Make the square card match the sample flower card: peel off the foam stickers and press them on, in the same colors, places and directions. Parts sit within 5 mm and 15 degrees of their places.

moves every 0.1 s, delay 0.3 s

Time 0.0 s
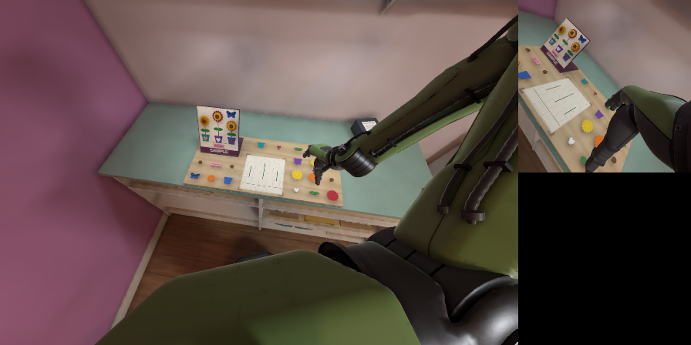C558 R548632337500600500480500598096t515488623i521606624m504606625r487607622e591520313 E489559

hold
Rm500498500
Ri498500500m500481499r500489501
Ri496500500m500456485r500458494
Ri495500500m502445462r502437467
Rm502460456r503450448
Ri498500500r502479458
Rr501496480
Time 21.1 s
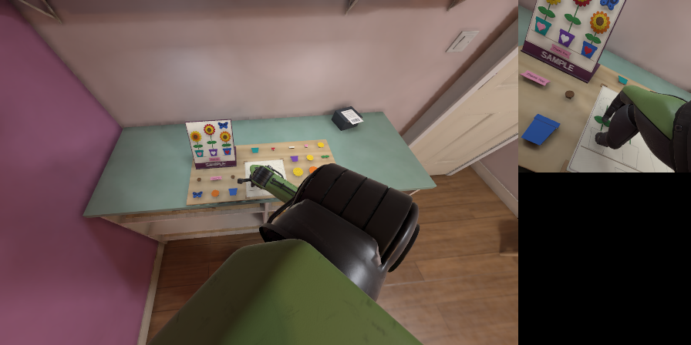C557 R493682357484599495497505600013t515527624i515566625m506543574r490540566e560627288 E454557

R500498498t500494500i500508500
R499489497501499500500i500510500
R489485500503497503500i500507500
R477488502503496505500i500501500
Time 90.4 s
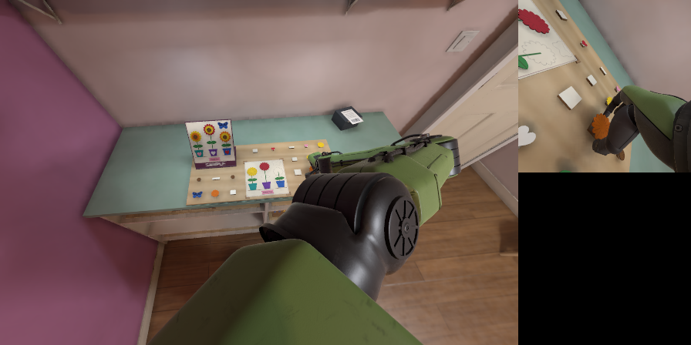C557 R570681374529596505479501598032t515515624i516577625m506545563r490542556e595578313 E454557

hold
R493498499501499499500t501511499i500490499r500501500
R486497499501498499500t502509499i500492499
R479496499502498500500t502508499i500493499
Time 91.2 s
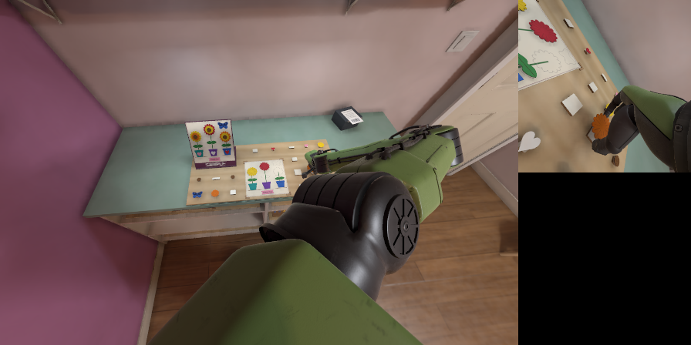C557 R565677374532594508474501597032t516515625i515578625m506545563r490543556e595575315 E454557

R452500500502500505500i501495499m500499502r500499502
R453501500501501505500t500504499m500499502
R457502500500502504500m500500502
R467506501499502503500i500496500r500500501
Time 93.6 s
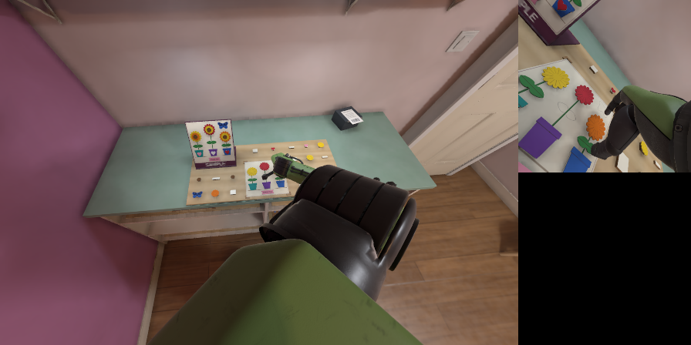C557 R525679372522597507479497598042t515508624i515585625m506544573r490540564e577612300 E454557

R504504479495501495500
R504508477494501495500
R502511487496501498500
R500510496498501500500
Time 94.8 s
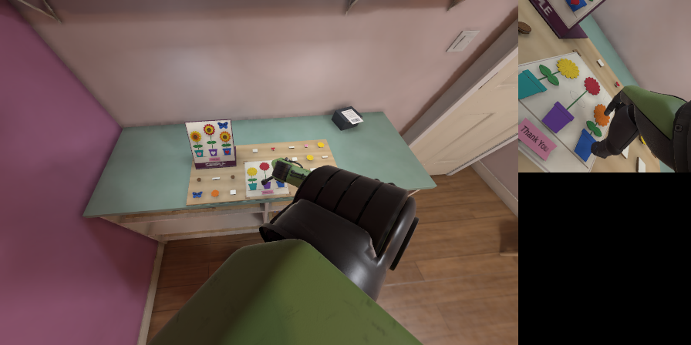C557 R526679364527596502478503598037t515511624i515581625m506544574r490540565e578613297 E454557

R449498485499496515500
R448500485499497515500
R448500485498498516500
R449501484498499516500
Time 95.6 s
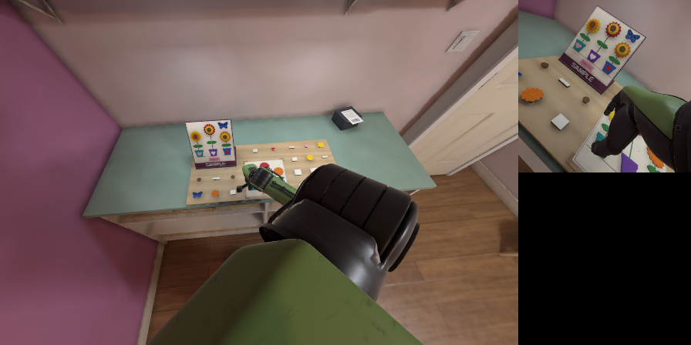C557 R484676352487599502469494595037t515511624i515582625m506544574r490540566e560627285 E454557

R454504486497500511500
R460505488497500509500
R470508491497500506500
R480510493497500503500
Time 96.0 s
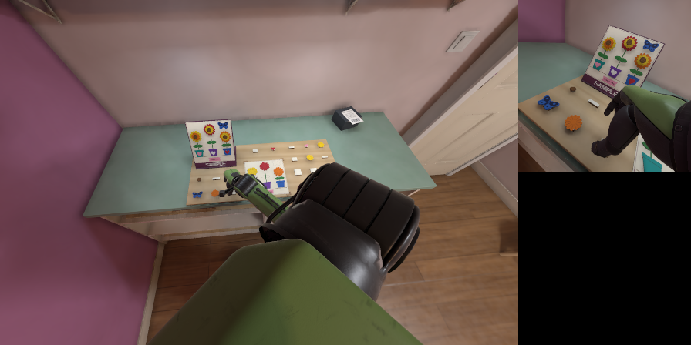C557 R462676346468595497470493595037t515511624i515582625m506544574r490540566e544634277 E454557

R490506496
R497502499
R499500500500500500500
hold
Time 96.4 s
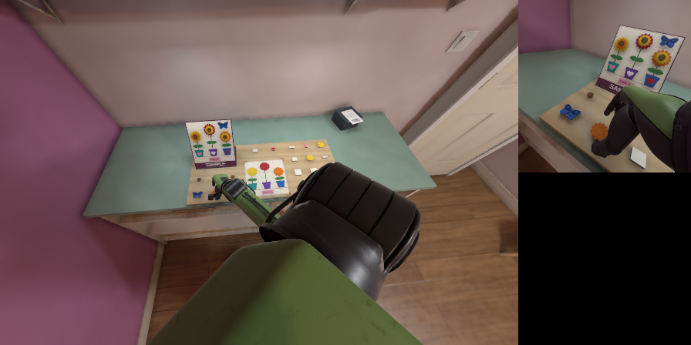C557 R450680342461592493470495595037t515511624i515582625m506544574r490540566e532635273 E454557

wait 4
R500500501
hold
R500500500
hold
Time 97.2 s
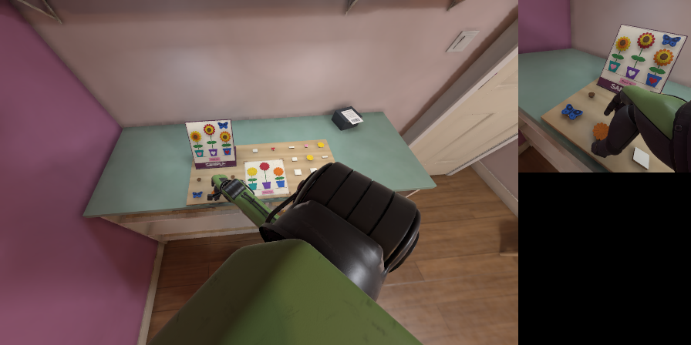C557 R450680342461592493470495595037t515511624i515582625m506544574r490540566e531636273 E454557

R500504500t500509500i500491500
R500512500499500498500t500512500i500488500
R500513500498500498500t500512500i500488500
Rt500501500i500499500
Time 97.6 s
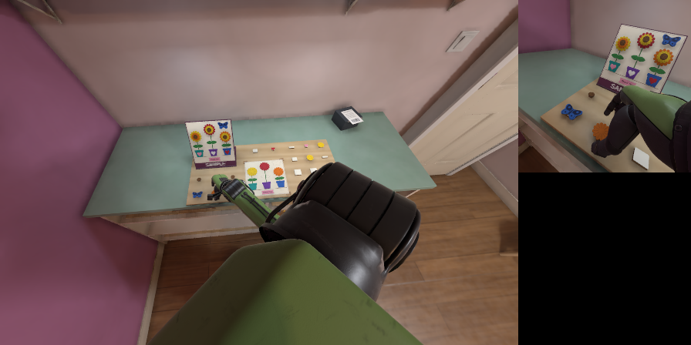C557 R450680342461592493470495595037t515511624i515582625m506544574r490540566e531636273 E454557

Rt500505499i500495499m500500498r500500499
Rt500509498i501490498m500500497r500500497
Rt500512498i501488498m500500497
Rt500513498i501488498m500500497r500500497
Rm500500497r500500497
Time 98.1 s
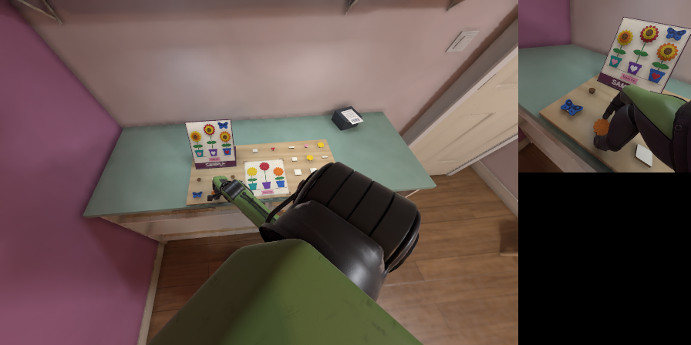C557 R450683342463592491470497595021t515522624i515572625m506544574r490540566e530636274 E454557

Rt500513497i501487497m500500497
R500500500m500500497r500500497
hold
R501499501t501511498i502489498m500500497r500501497
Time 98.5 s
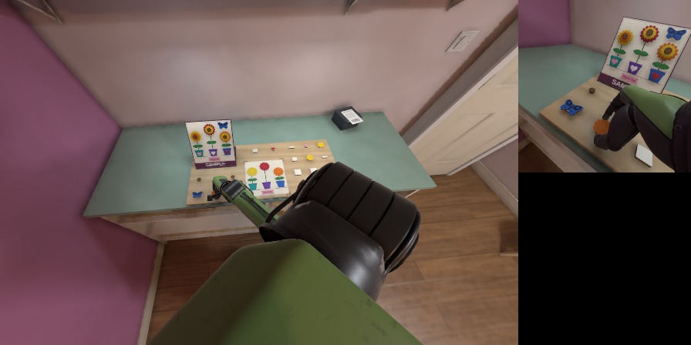C557 R450683342463592491470497595019t516523624i515570625m506544570r490540562e530636274 E454557

R501498500t501506499i501493499m500500497
Rt501505499i501495499m500501498r500501499
R500498500501500501500r500501500
R500496500t500506499
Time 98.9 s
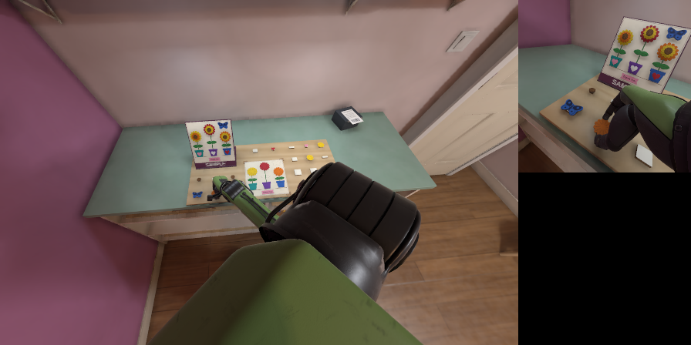C557 R450683342463593491470497595019t515523624i515570625m506544566r490541558e530636274 E454557

R500494500m500500501
R500492500501500501500
R500489500
R500490500501500501500
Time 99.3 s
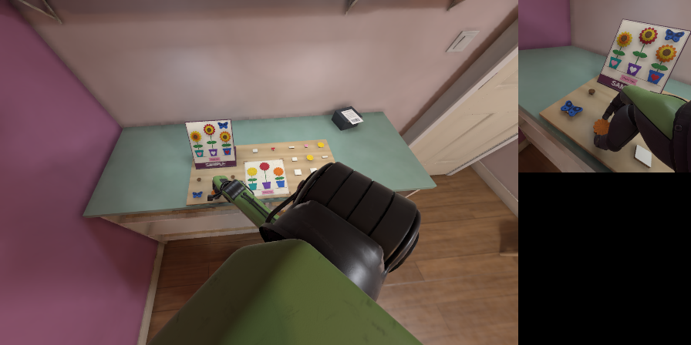C557 R450682342462592492470496595020t515523624i515570625m506545564r490542557e531636273 E454557

hold
hold
hold
R505498504501500499500t500504499i500496499m500500501r500500501
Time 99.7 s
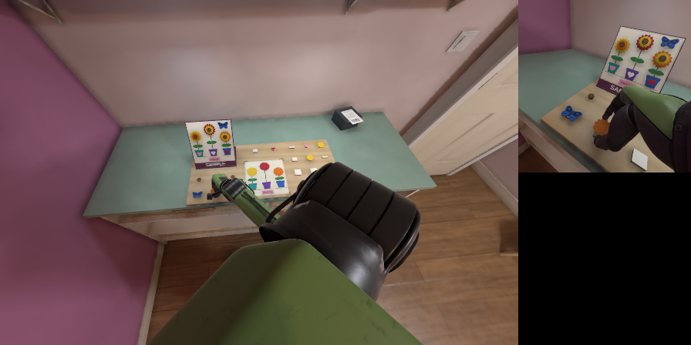C557 R450678342461592493470495595020t515523624i515570625m506545565r490542557e532635273 E454557

R511496508503499497500r500499502
R519495513504499495500m500499502
R524496518504499493500
R531497524505499490500r500500501
R537498529506499488500
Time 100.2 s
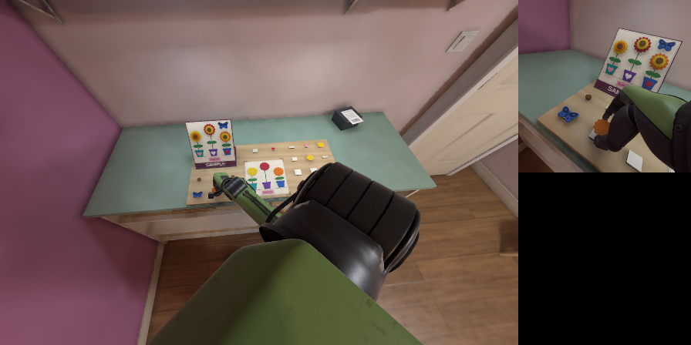C557 R452677344463593495470493595020t515522624i515570625m506545566r490542558e534635274 E454557

R540499531505499486500
R540499531504500486500
R539500531504501486500
R537502529503502487500
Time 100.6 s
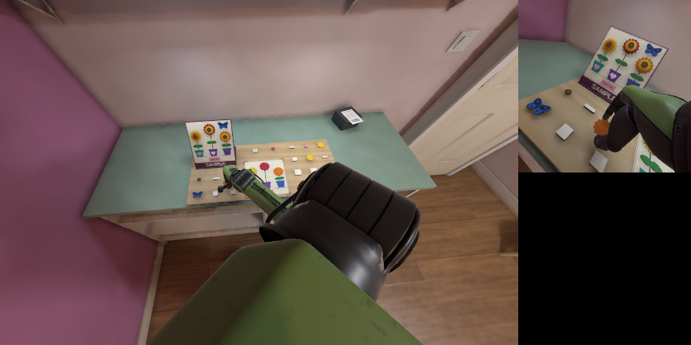C557 R466676354476597501467490594020t515522624i515570625m506544567r490541560e543633283 E454557

R530505524501502490500t500503500i500497500m500500501r500500501
R523508519500503492500
R515510513499503495500
R509510508498503497500
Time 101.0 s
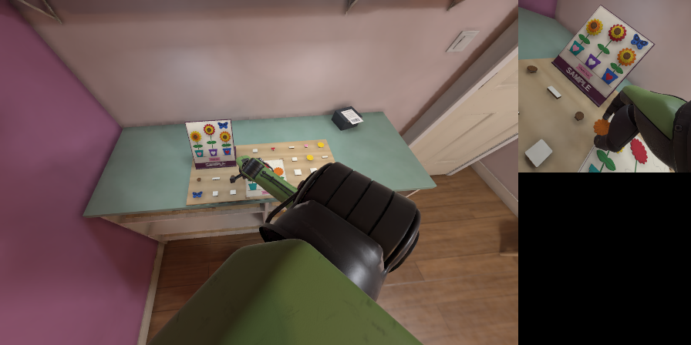C557 R483676367496600507466492594020t515522624i515570625m506544567r490541560e551629293 E454557

R504507503
R501503501
hold
hold
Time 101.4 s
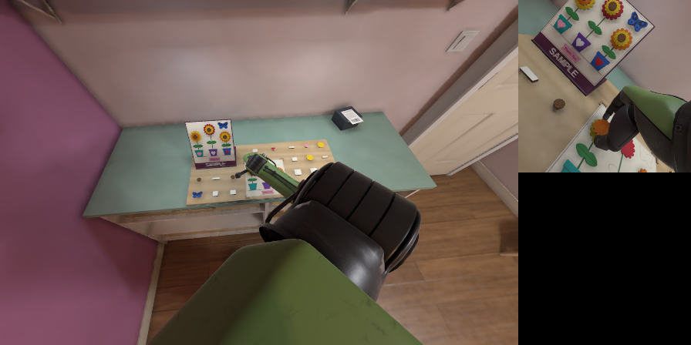C557 R490681373505600505470496595020t515522624i515571625m506543568r490541561e551628297 E454557

R500501500m500500501
Rt500501500i500499500m500500501
Rt500499500i500501500m500500499
R500500499t500498500i500502500m500500499
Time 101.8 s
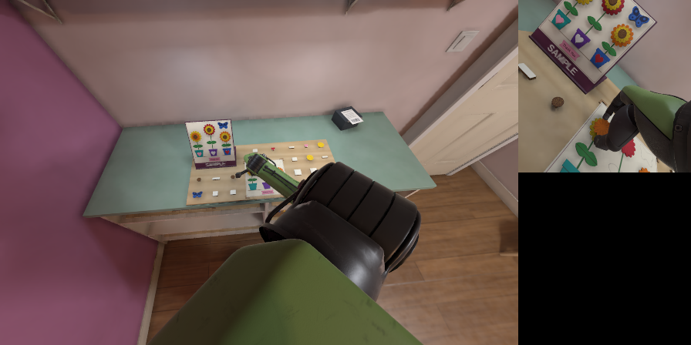C557 R490682373505600505470497595020t515522624i515571625m506543568r490541561e551628298 E454557

R501495496t500496500i500503500
R501490494501499500500t500495500i500505500
R501492496m500500503r500499502
Rm500500505r500499504
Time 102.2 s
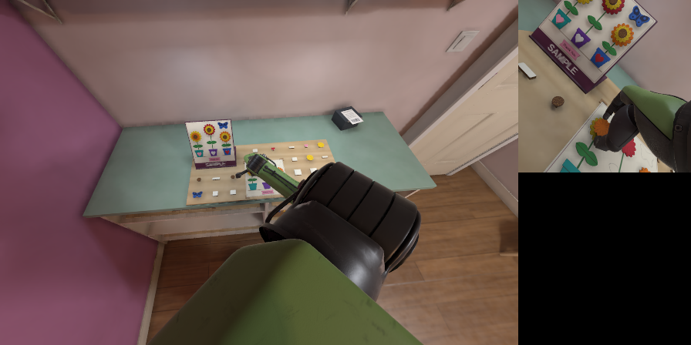C557 R491682373505600505470497595023t515521624i515573625m506543568r490541561e551628297 E454557

R500499500m500500505
Rr500500503
R501500499499500499500m500500502
R504501490496501496500
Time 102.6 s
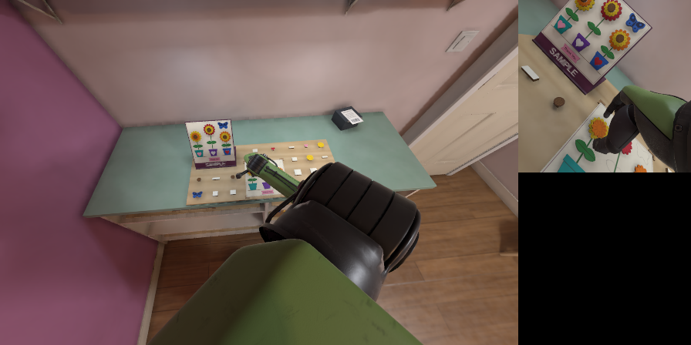C557 R491679371505600506469496595029t515516624i515577625m506543571r490540564e553627297 E454557

R507503483494501493500
R505507487495500494500
R501511495497500498500
R500508499498501500500
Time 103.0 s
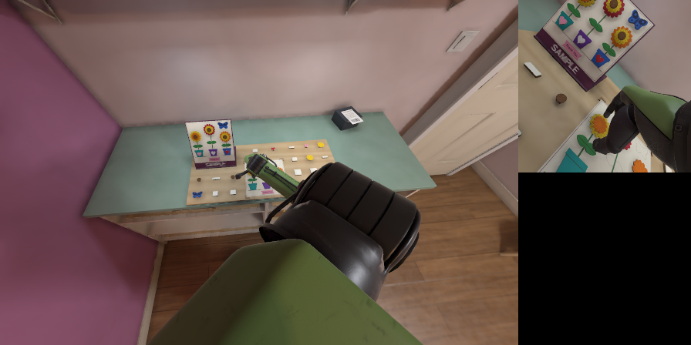C557 R492679368509600502470501595029t515516624i515577625m506543574r490540566e552627296 E454557

hold
Ri501501500
hold
R500505499499500499500t500496500i501505501
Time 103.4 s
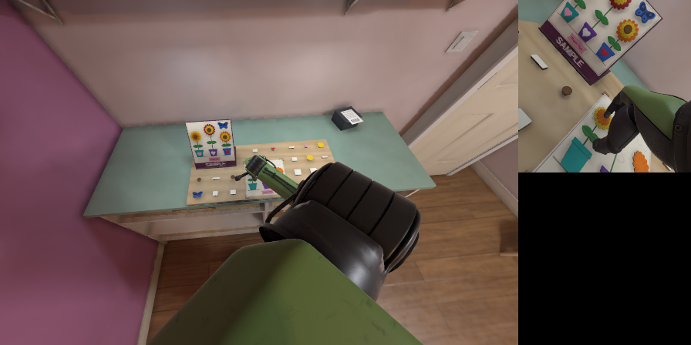C557 R493681367512599499471504595029t515516624i514577625m506543574r490540566e551628296 E454557

R500497499500500499500t500495500i501507501
R502489500501499499500i501508501
R512487505503499497500i500504500
R526490509504499495500i500500499
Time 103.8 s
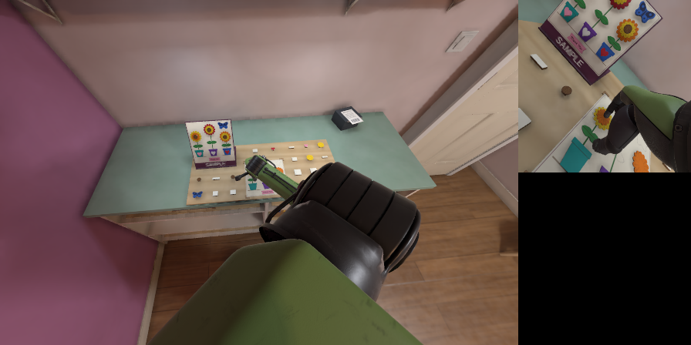C557 R493681367512599499470505595031t515514624i515578625m506543574r490540566e552628296 E454557

R539493513505499492500
R547496517505500491500i500499500
R550499519505500490500
R550500520504500490500
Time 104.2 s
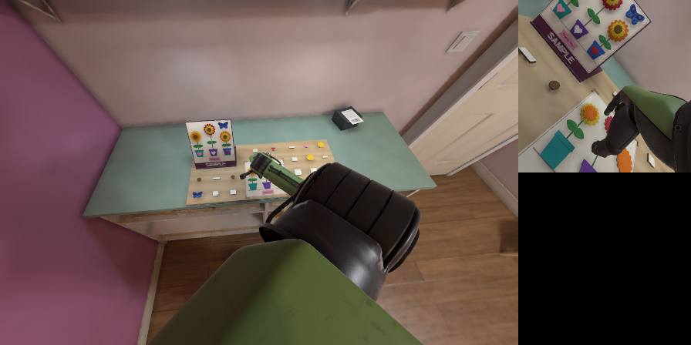C557 R502676369518598504469501595037t515511624i515583625m506543574r490540566e558625297 E454557

R550499520504501490500
R550499519504501490500
R550500519503501491500
R551500520503502491500
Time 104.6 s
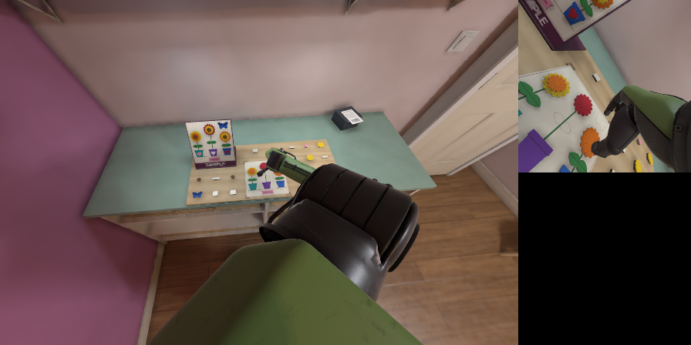C557 R523676378532594511470499595037t515511624i515583625m506543574r490540566e571616303 E454557

R551500520503502492500
R549500519503502493500
R545502517502503495500
R539504515502504497500
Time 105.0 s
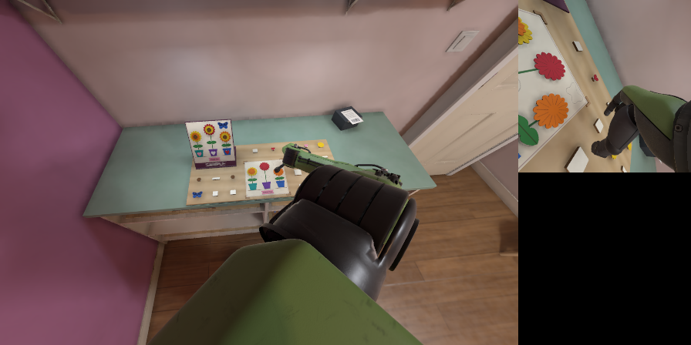C557 R546676386544589514472499596037t515511624i515583625m506543574r490540566e580605308 E454557

R529506512502504500500
R519507508501504501500
R510504504
R503501501
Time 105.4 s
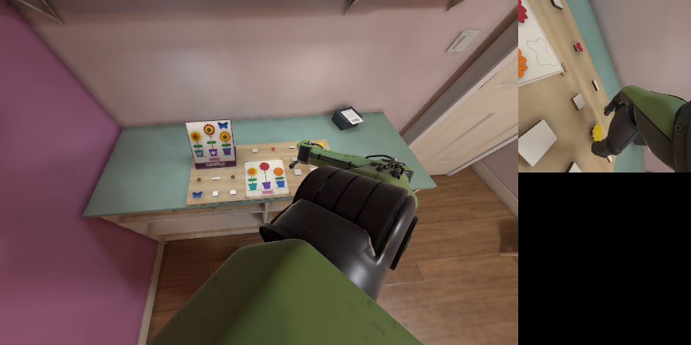C557 R564678393550585514476498597037t515511624i515583625m506543574r490540566e584598311 E454557

hold
hold
R499507500500501502500t500508500i500492500
R500514500499502503500t500512500i500488500
R500511500t500511500i500488500
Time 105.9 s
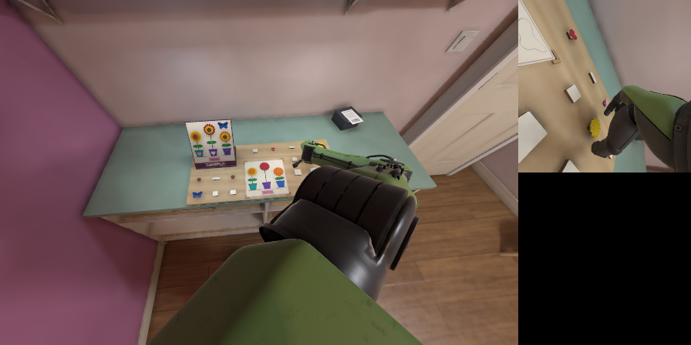C557 R568680395550586514479497598037t515511624i515583625m506543574r490540566e584599311 E454557

Rt500505500i500495500
Rt501503500i500496500
Rt501503499i500495499
Rt501507498i501490498m500500497r500500497
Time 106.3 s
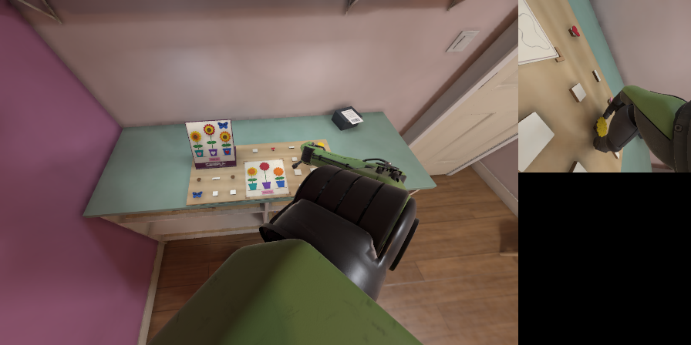C557 R568683395548587512481497598022t515521625i515572626m506543574r490540566e582602311 E454557

Rt501504499i501493498
Rm500500497r500500497
R500498499i500495499m500500497r500500497
Rm500500497
R500498500t500505499i500494499m500500497r500500497
R500498500t500504499i501495499m500500497r500501498
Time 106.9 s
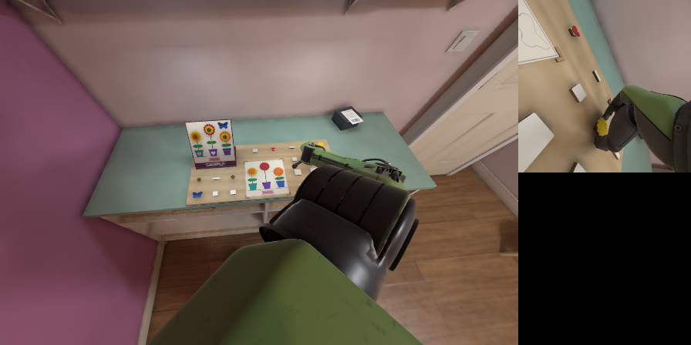C557 R568683395548587512481497598020t515522624i516570625m506543571r490540563e582602310 E454557

R499498500t500506499i501494499m500501498
R499498500r500501499
R500497500500499499500
R500495500
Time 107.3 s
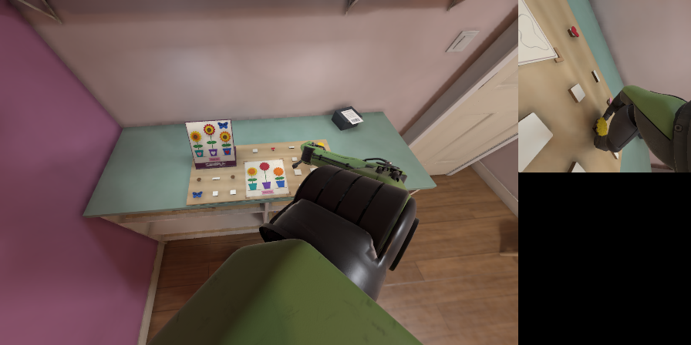C557 R568683395548587512481497598020t515521624i515570625m506543567r490541559e582601311 E454557

R499493500501499499500
R499490500501499498500
R500489499501499498500
R500493499
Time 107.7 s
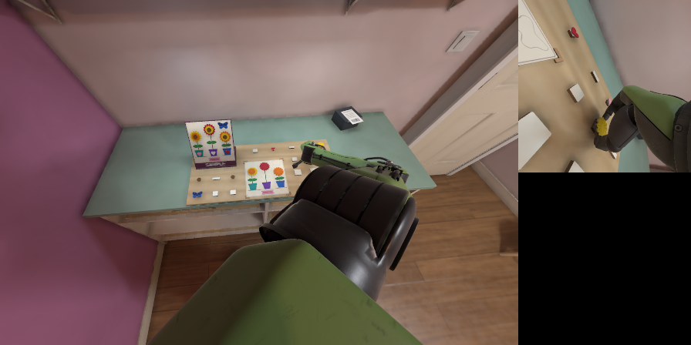C557 R568681395549587513480497598021t515522624i515570625m506544566r490542559e583600311 E454557

hold
hold
hold
hold
